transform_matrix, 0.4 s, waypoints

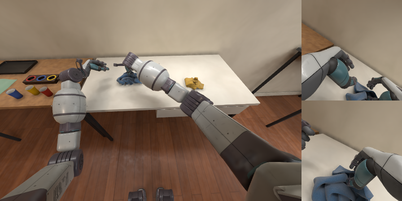R 923 143 203, 20 15 -97, 98 1 20, 37, tips 22 29 153, 30 86 154, 6 86 155. L 876 305 286, 47 -75 -47, -84 -54 0, 34, tips 21 -31 153, 30 -85 154, 6 -86 155. Base. Camera 191 -4 748, 60 -3 -80, -5 -100 0
right matrix: -0.044 0.979 0.201 0.923 0.989 0.014 0.149 0.143 0.143 0.205 -0.968 0.203; gripper: 0.037; thumb: 0.022 0.029 0.153; index: 0.030 0.086 0.154; middle: 0.006 0.086 0.155
left matrix: 0.252 -0.844 0.473 0.876 -0.393 -0.536 -0.747 0.305 0.884 0.003 -0.467 0.286; gripper: 0.034; thumb: 0.021 -0.031 0.153; index: 0.030 -0.085 0.154; middle: 0.006 -0.086 0.155
base: 0.000 0.000 0.000

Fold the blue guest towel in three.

right matrix: -0.043 0.979 0.201 0.923 0.989 0.013 0.148 0.143 0.142 0.205 -0.968 0.202; gripper: 0.024; thumb: 0.022 0.037 0.153; index: 0.030 0.081 0.154; middle: 0.006 0.079 0.155
left matrix: 0.248 -0.843 0.477 0.876 -0.394 -0.538 -0.745 0.306 0.885 -0.003 -0.466 0.286
